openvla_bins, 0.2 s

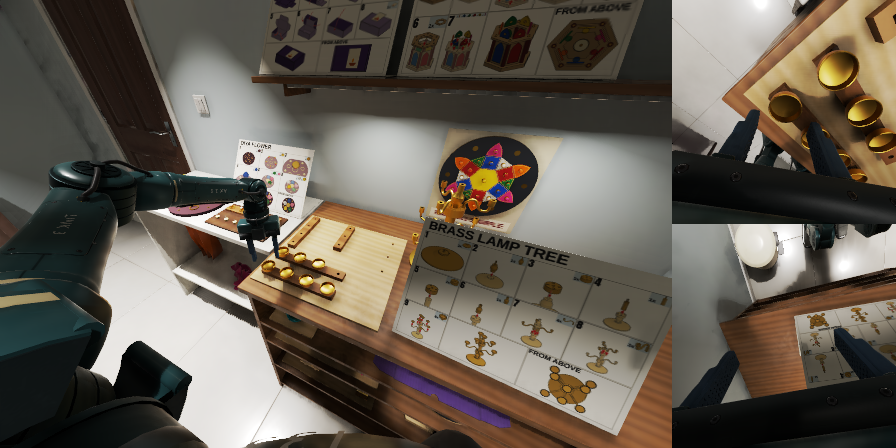R 498 95 107, 0 83 56, -91 -24 35, 110. L -216 96 689, 4 90 43, 98 -12 16, 56. Base. Head 25 35. Camera 556, 0 -82 -57

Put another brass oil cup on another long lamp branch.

128 128 128 128 128 128 255 128 131 130 128 128 128 129 128 128 128 128 128
